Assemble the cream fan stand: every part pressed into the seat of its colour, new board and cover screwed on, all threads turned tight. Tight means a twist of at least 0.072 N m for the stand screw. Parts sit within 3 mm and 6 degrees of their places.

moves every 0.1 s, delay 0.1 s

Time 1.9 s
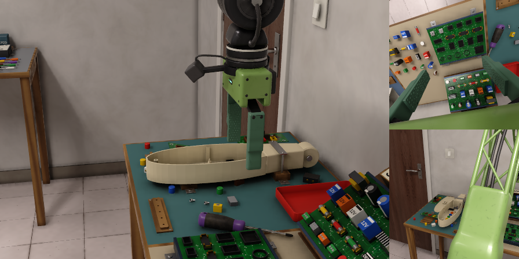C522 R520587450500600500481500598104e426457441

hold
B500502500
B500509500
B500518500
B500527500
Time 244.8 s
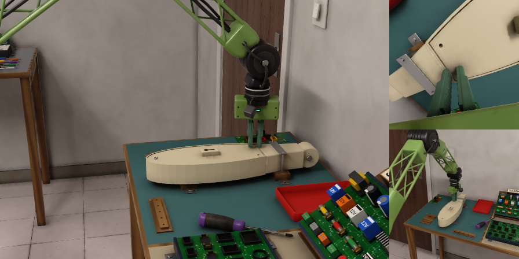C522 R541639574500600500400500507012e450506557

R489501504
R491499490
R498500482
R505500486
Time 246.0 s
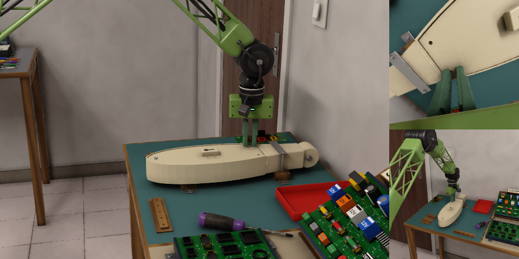C522 R538639573500600500400500507012e448505558

R506500504
R504500507
hold
hold
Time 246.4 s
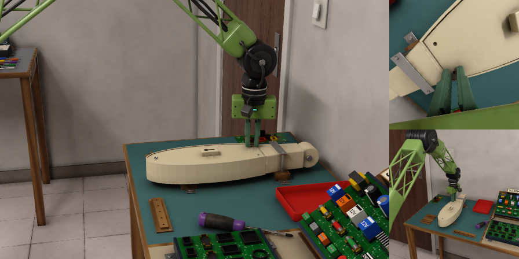C522 R539639574500600500400500507012e449506558

hold
R499494498500504500500
R498488495500510500503
R494490489500521500500
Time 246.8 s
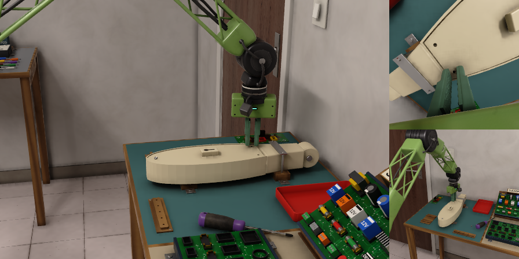C522 R539638573500600500401500511012e448505557

R491497483500531500500
R489500480500537500500
R488500479500540500500
R487500479500541500500
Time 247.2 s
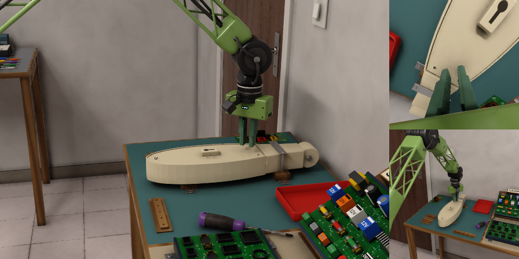C522 R535636565500600500417500556015e446501553

R488500479500541500500
R488500478500541500500
R488500479501541501500
R488499479501541501500
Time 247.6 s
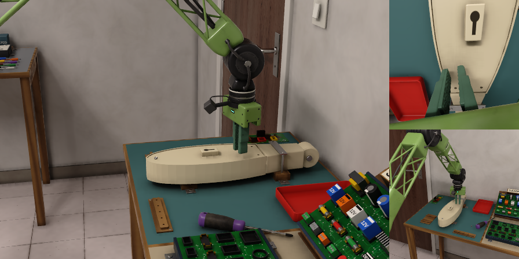C522 R529636556500600500467500594015e443497548

R488500478500541500500
R488500479499541500500
R487500479500541501500
R488501479500541500500
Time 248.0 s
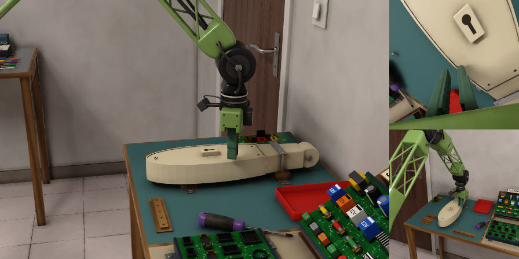C522 R523636546500600501536500593015e440493541

R488501479500541500500
R488503479500541500500
R488505478500541501500
R488506479500541501500
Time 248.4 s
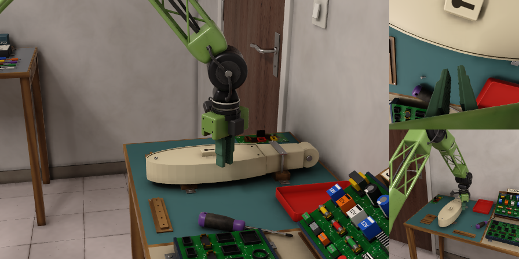C522 R518637536500600501584500554015e438490535

R488508479500541500500
R488508479500541500500
R488508479500541500500
R488508479499541500500
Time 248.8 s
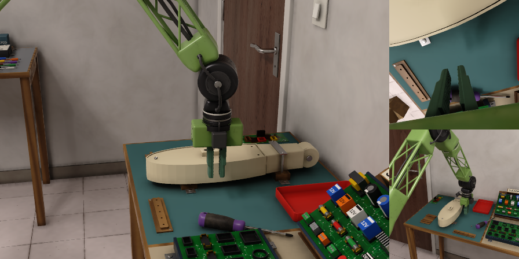C522 R513640528500600501600500502015e437490531

R487507479500541501500
R488507479500541501500
R488508478500540500500
R489509481500537500500
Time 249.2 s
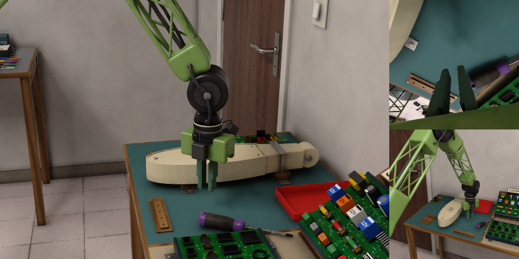C522 R507644518500600501578500437015e436489523

R491511484500532500500
R494517490499521500500
R497521496499510500500
R499514499500503500500
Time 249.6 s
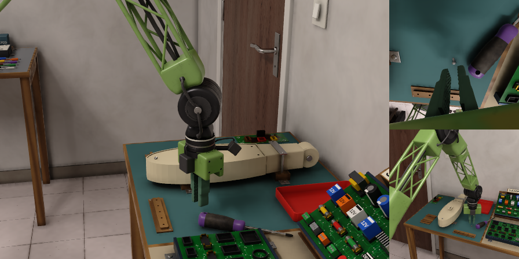C522 R504650513500600500553500415015e438491520

R500504499
R500499500500500500500
hold
hold
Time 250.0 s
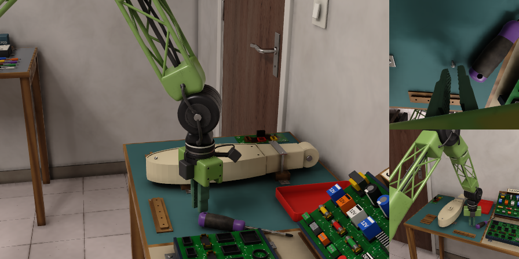C522 R504652513500600500551500414015e439493520

R500505500500502500500
R500510500500504500500
R500512500500503500500
R500510500500502500494
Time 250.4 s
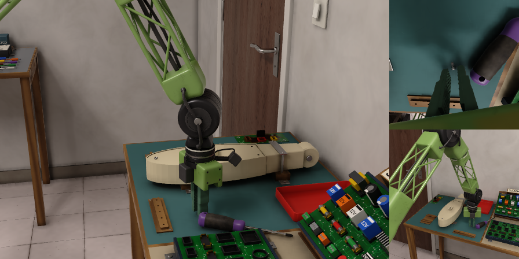C522 R504655513500600500548500412015e441494520

R500506500
hold
R500500500500500500497
hold
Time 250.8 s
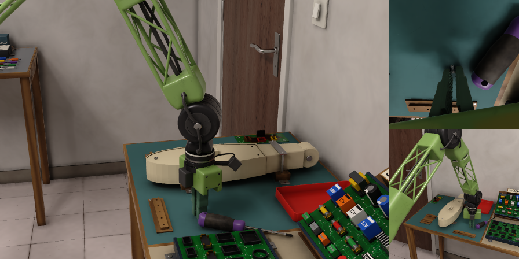C522 R504657513500600500547500412008e442496519

hold
hold
hold
R500497500
R500485500500499500500
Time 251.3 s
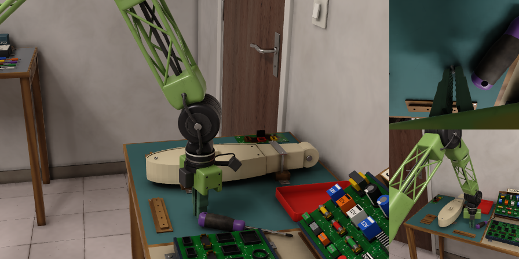C522 R504657513500600500547500412007e442496519

R502473502500497500500
R510471510500489500500
R519476519500479500500
R528482527500470500500
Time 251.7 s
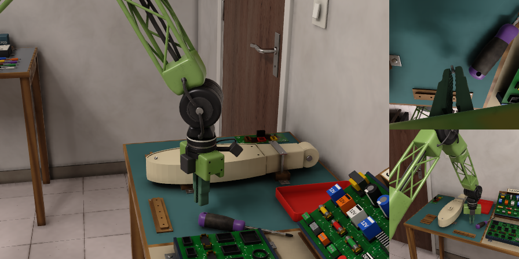C522 R506648514500600500554500416007e438491521

R534487532500463500500
R538491536500459500500
R538490537500458500500
R537489537500459500500
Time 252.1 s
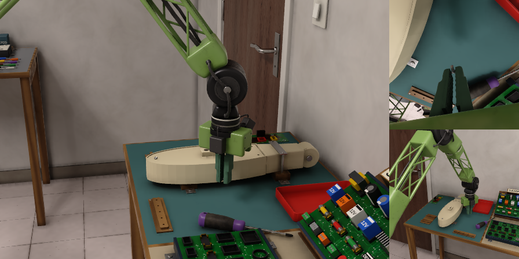C522 R520641528500600500590500455007e441494530

R537490536501459500500
R534490533501461499500
R531494530500466499500
R522503521500476499500
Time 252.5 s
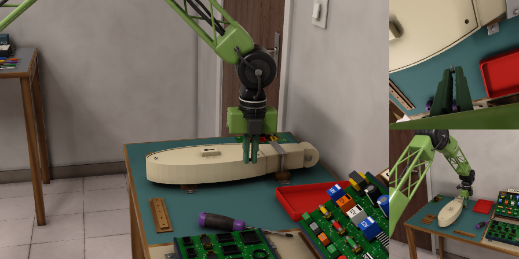C522 R538636545500600500597500522007e448502541

R511513511500487500500
R504522504500495500500
R502525501
R500517499501500499500
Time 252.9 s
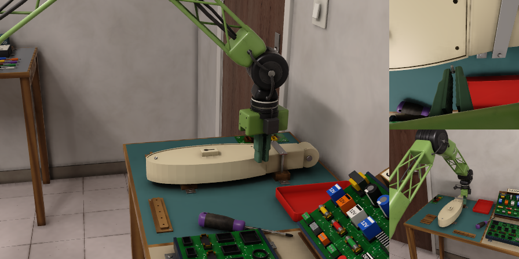C522 R542641550499600500592501539007e452507543

hold
R499499500500500500500
hold
hold
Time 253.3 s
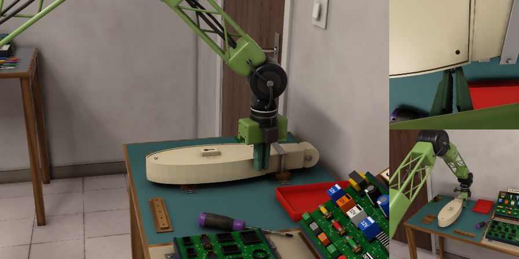C522 R542645550500600500592500540007e453509543

R499496501
R499493503
R499492503
R499492502
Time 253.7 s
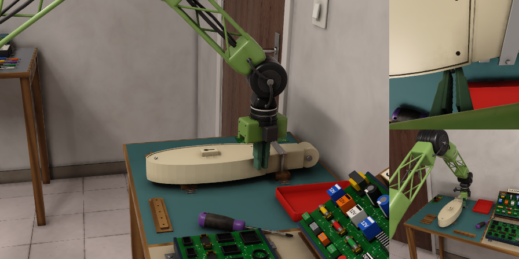C522 R542644550500600500592500540007e452508544

R499493502
R499493502
R499494503
R499495503
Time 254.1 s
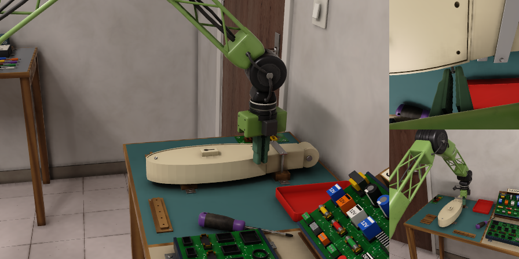C522 R542641551500600500592500540007e451506544

R499496504
R498496505
R497497506
R497498507
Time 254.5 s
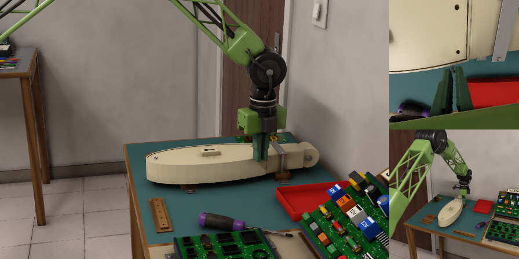C522 R542639551500600500592500540008e450505544

hold
R498500504
R499496503
R499491504
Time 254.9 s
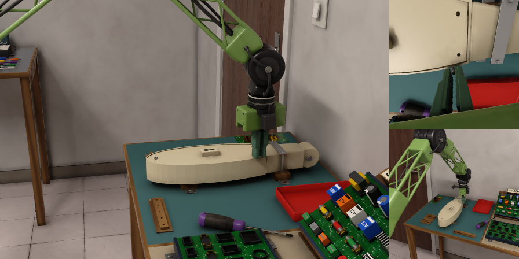C522 R541638552500600500592500540007e450504545

R502492509500498500500
R504497514500496500500
R504504514
R502506508501498500500
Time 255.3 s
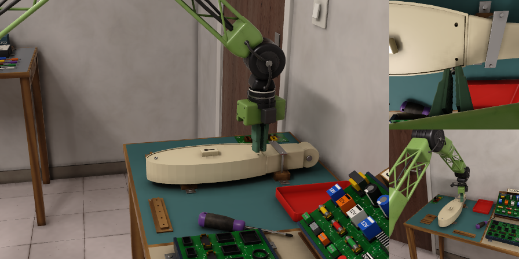C522 R542636557500600500590500543007e449505548

R501505503
R500502501
hold
hold
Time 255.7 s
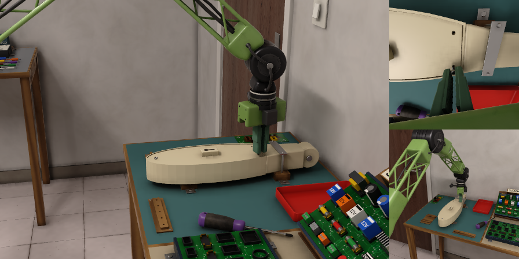C522 R542637559500600501590500544007e450505548

R500500499493500497500
R501500499488500494500
R501499501487500493500
R502498499489500494500
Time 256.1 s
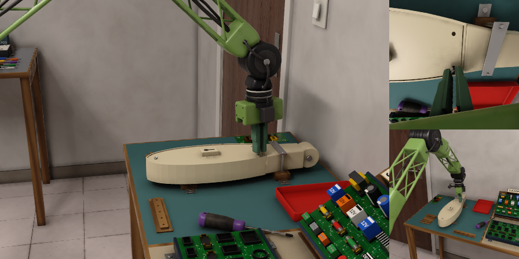C522 R543637559505599489590500544007e449504552

R501498500493500497500
hold
R500501500
hold
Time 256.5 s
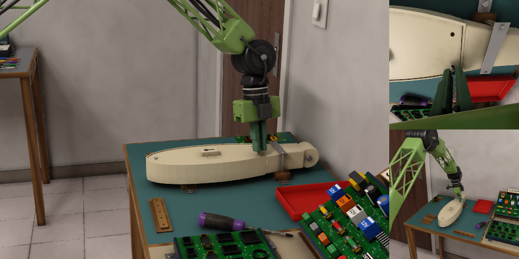C522 R543637558509598481590500544007e447503556

R500500500500498499500
R500500500500491500500
R501500500499483500500
R502501501499476500500
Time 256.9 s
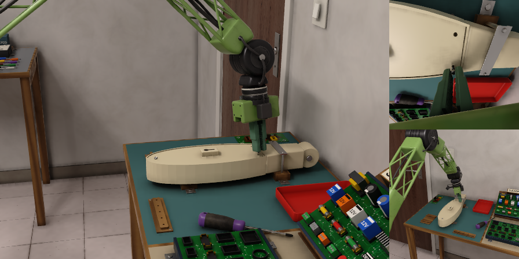C522 R543637558512598482583500556007e447503555

R501501501500471500500
R501500501500475500500
R500500501500482500500
R500500502500491500500
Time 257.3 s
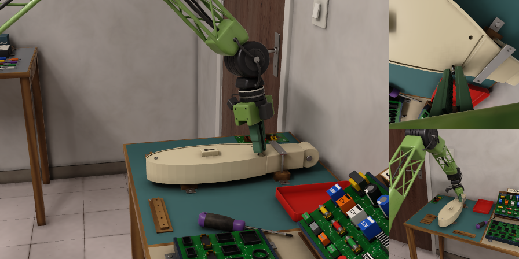C522 R544637559517598486560500580007e446501554

R500500500
hold
hold
R500501500
R500502501500500499500
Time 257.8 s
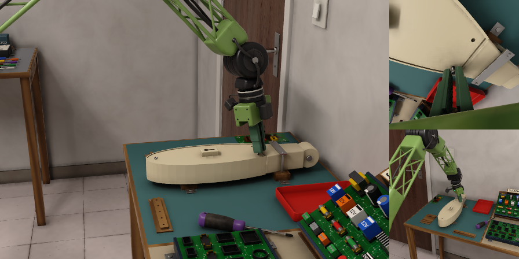C522 R543638559518598487556500583007e445501554

R500502501
R500502500
hold
R501501499
